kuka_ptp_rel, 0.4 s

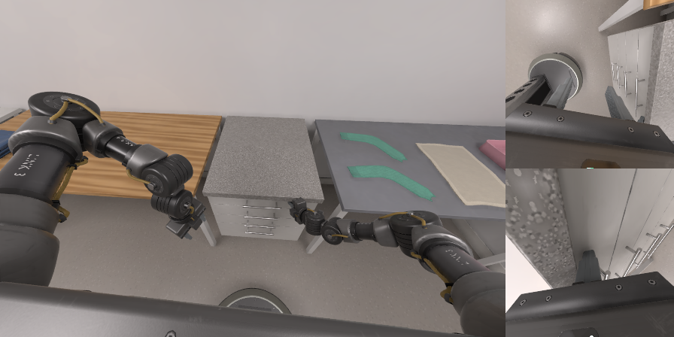R joints 51 27 -116 75 24 -31 -8, 597 -149 59, 76 33 -56, -52 -22 -83, 0. L joints 93 30 -120 139 -69 -24 79, 351 228 251, 9 0 -100, 90 -42 8, 61. Torso joints 805. Base. Head 5 48. Camera 125 7 828, 67 6 -74, 9 -100 0

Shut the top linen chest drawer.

R: PTP_REL {A1 -0.55, A2 0.74, A3 -0.42, A4 2.15, A5 1.68, A6 -1.33, A7 -1.50}
L: PTP_REL {A1 0.07, A2 -0.15, A3 -0.09, A4 0.48, A5 -0.15, A6 -0.28, A7 0.62}
SET_base({forward 0.3, left 0.0, turn_left 0.04})
